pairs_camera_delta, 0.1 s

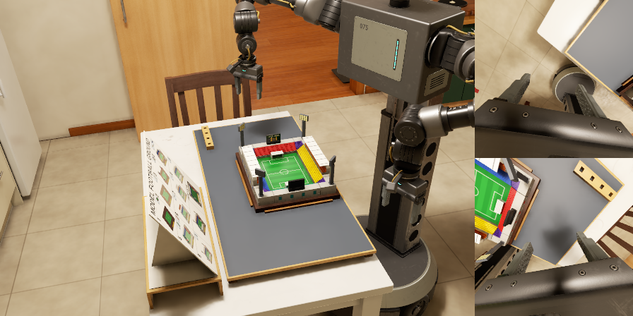R 46 -256 1880, 6 83 56, -83 -27 49, 85. L 461 148 1353, 6 83 56, -58 -43 69, 88. Base. Camera 1090, -6 -83 -56

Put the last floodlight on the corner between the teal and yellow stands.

done
